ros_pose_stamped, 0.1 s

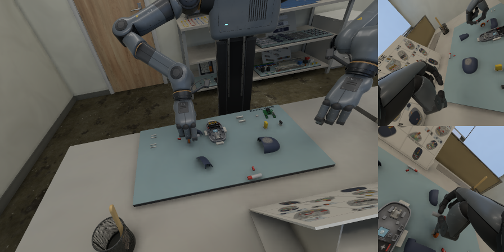R 516 -244 813, 5 1 -100, 100 2 5, 0, tips 17 33 108, 25 54 110, 6 44 65, -13 41 59. L 559 159 876, 0 0 -100, -70 71 0, 4, tips 18 -32 108, 25 -61 109, 6 -43 74, -13 -40 67. Base. Camera 992 -180 1259, -77 -11 -63, -3 99 -14
right_pose: {position: {x: 0.5162, y: -0.2437, z: 0.8129}, orientation: {x: 0.700, y: 0.714, z: 0.022, w: 0.015}}
right_gripper: {position: 0.0000}
right_thumb: {thumb_x: 0.0172, thumb_y: 0.0334, thumb_z: 0.1079}
right_index: {index_x: 0.0245, index_y: 0.0537, index_z: 0.1098}
right_middle: {middle_x: 0.0056, middle_y: 0.0438, middle_z: 0.0649}
right_ring: {ring_x: -0.0134, ring_y: 0.0413, ring_z: 0.0585}
left_pose: {position: {x: 0.5593, y: 0.1592, z: 0.8760}, orientation: {x: 0.380, y: -0.925, z: 0.000, w: 0.000}}
left_gripper: {position: 0.0039}
left_thumb: {thumb_x: 0.0175, thumb_y: -0.0320, thumb_z: 0.1078}
left_index: {index_x: 0.0252, index_y: -0.0612, index_z: 0.1094}
left_middle: {middle_x: 0.0056, middle_y: -0.0435, middle_z: 0.0744}
left_ring: {ring_x: -0.0131, ring_y: -0.0401, ring_z: 0.0666}
base: {forward: 0.0000, left: 0.0000, turn_left: 0.000}

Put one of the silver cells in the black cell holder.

right_pose: {position: {x: 0.4765, y: -0.2075, z: 0.8111}, orientation: {x: 0.706, y: 0.707, z: 0.022, w: 0.014}}
right_thumb: {thumb_x: 0.0181, thumb_y: 0.0383, thumb_z: 0.1060}
right_index: {index_x: 0.0245, index_y: 0.0493, index_z: 0.1069}
right_middle: {middle_x: 0.0056, middle_y: 0.0438, middle_z: 0.0648}
right_ring: {ring_x: -0.0133, ring_y: 0.0413, ring_z: 0.0585}
left_pose: {position: {x: 0.5593, y: 0.1593, z: 0.8762}, orientation: {x: 0.380, y: -0.925, z: 0.000, w: 0.000}}
left_gripper: {position: 0.0043}
left_thumb: {thumb_x: 0.0175, thumb_y: -0.0321, thumb_z: 0.1078}
left_index: {index_x: 0.0257, index_y: -0.0612, index_z: 0.1094}
left_middle: {middle_x: 0.0056, middle_y: -0.0435, middle_z: 0.0745}
left_ring: {ring_x: -0.0132, ring_y: -0.0406, ring_z: 0.0666}
